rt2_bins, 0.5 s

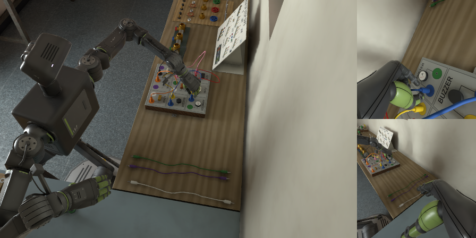R 323 -278 378, -31 38 -87, 77 64 1, 96, tips 15 -12 123, 21 106 124, 4 106 125, -13 107 122, -28 104 102. L 460 449 86, 8 21 -97, -94 34 0, 7, tips 15 -31 124, 15 -63 126, 6 -43 72, -10 -41 64, -22 -40 58. Base. Camera 698 -531 1247, -18 56 -81, 94 33 2

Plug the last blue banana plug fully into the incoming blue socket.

0 128 128 128 128 128 128 0 128 128 128 128 128 128 128 128 128 128 128 128 128 128 128 128 128 128 128 128 128 253 128 124 128 129 133 128 128 128 129 128 129 129 129 128 129 128 128 128
